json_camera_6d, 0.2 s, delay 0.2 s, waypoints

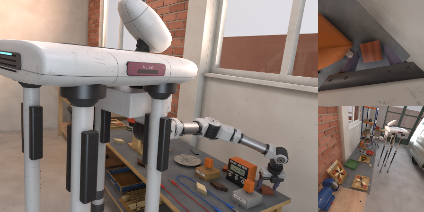R 571 429 1285, -7 85 52, 100 9 -3, 73. Base. Camera 646, 9 -98 -19
{"arm": {"position": [0.571, 0.429, 1.285], "rotation": [0.071, -0.514, 0.855, 0.995, 0.093, -0.026], "gripper": 0.073}, "base": [0.000, 0.000, 0.000]}

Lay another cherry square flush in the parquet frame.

{"arm": {"position": [0.571, 0.430, 1.285], "rotation": [0.071, -0.514, 0.855, 0.995, 0.093, -0.027], "gripper": 0.045}, "base": [0.000, 0.000, 0.000]}
